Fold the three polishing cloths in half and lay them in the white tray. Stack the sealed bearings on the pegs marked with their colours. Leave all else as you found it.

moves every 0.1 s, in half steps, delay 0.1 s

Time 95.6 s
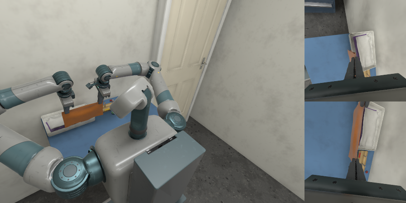C535 R431657457479594526440466573002e515603491 L392658425478594526441466573003e351609348

R415494504505500507500 L415494504505500507500
R421496518505500507500 L423496518505500507500
R426498536508500508500 L425496534508500508500
R427500548508500509500 L426500547508500508500
R426500555510500509500 L424500556509500507500
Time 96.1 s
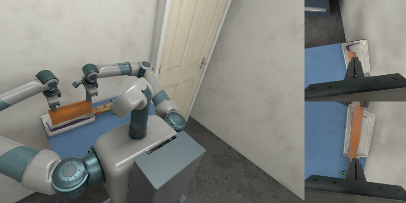C535 R413657459476592530442462572002e501603485 L374657428475592530442461571003e348612337

R424500561510500509500 L423502559510500509500
R424502563510500509500 L425502560510500509500
R429504563508498509500 L430504560510500509500
R437508562508498508500 L438508559508500508500
R448514557507498506500 L448514557507500506500e504512524
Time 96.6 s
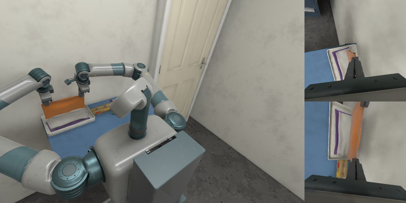C535 R397658472472589535444455569002e494605482 L357658440471589535444454569003e348615338

R459520552507500506500 L456518551
R466522547 L467520545504500505500
R475520539504500505500 L475520539504500505500
R481516532 L483516531
R491510519 L489510520
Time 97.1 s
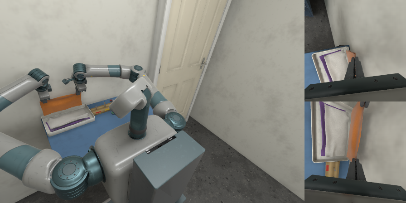C535 R388663482469587538445451567002e490609481 L349663450468587538445451568003e349618343

hold
hold
R504498500
hold
hold
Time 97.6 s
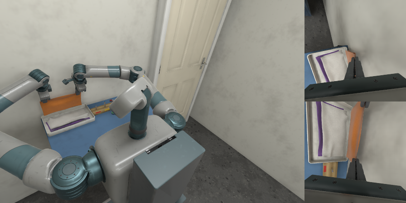C535 R387664484468587539445450567002e490611481 L347664452468587539445450567003e349619345

hold
R504498500 L504496500
R505496502
hold
L504498500
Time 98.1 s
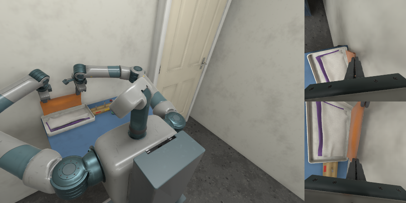C535 R387664484468587539445450567002e490611482 L348664452468587539445450567003e349619345

R504498500
hold
hold
hold
hold
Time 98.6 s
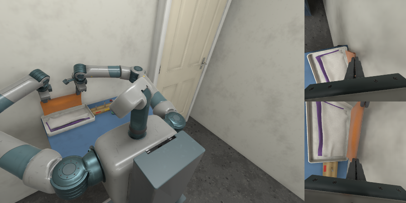C535 R387664484468587539445450567002e490611482 L348664453468586539445450567003e349619345

hold
hold
hold
hold
hold
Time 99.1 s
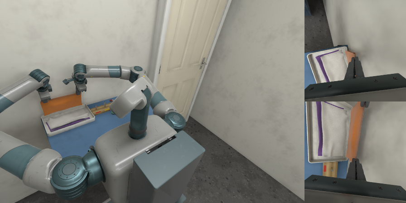C535 R387664484468587539445450567002e490611482 L348664453468587539445450567003e349619345

hold
R504504498 L504502498
R505510496 L505510496
R508518494 L508518492
R509524492 L509524492
R512530488 L512528488
R515532485 L513532486500500500500
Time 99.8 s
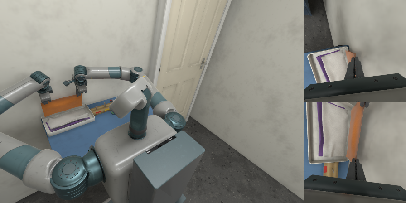C535 R388666484468587539445450567002e491612482 L348666452468586539445450567003e349620344

R518532481 L517532480
R521532478 L520530476
R522530475 L522530475
R524530475 L524530475
R524528475 L524530475
